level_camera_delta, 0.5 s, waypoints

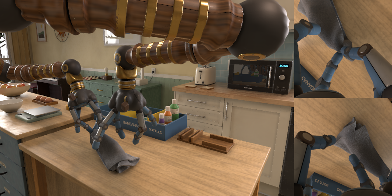R -67 311 722, 1 100 0, -72 0 70, 50, tips 0 -35 179, 138 0 162, 0 34 179, -139 0 161. L -243 340 877, 33 91 -25, -69 5 -72, 2, tips 0 6 176, 75 0 179, 0 -15 177, -139 0 161. Base. Camera 437, 0 23 97, 100 0 0

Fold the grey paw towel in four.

R481505498500460500501i501500500m500500500r500500501 L500500500499500498498t500489493i500500500m500511494r500500500 B500500500
